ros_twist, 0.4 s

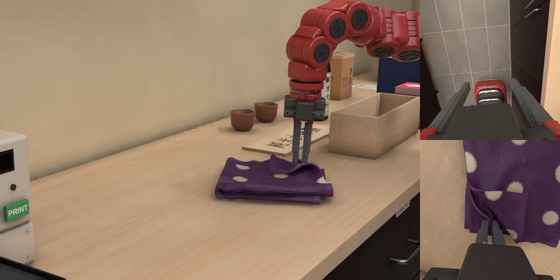R 356 -509 28, 1 -3 -100, 44 -90 3, 7. L 659 -49 202, 0 0 -100, 0 -100 0, 80. Camera 1584 57 407, -82 -52 -24, -54 84 1

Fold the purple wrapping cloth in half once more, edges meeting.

right_twist: {linear: {x: 0.001, y: 0.002, z: 0.000}, angular: {x: 0.00, y: 0.00, z: 0.00}}
right_gripper: {position: 0.047}
left_twist: {linear: {x: 0.000, y: 0.000, z: 0.000}, angular: {x: 0.00, y: 0.00, z: 0.00}}
left_gripper: {position: 0.080}
